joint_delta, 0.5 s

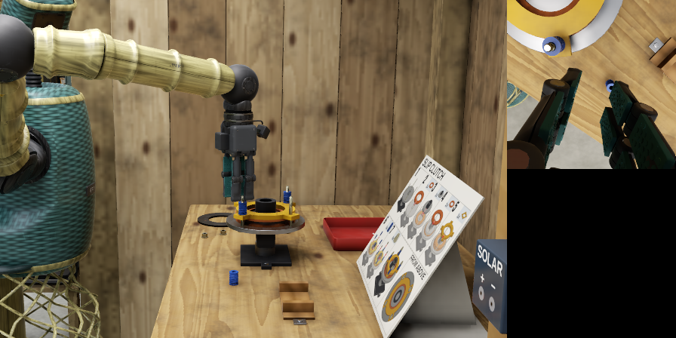R joints 145 50 42 111 -60 -79 11, 661 -302 194, 0 0 -100, 53 -85 0, 33. Torso joints 498. Base. Camera 881 -1688 512, -13 97 -19, 99 14 1

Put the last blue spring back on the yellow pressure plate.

R453557442519411558477499 B500500500
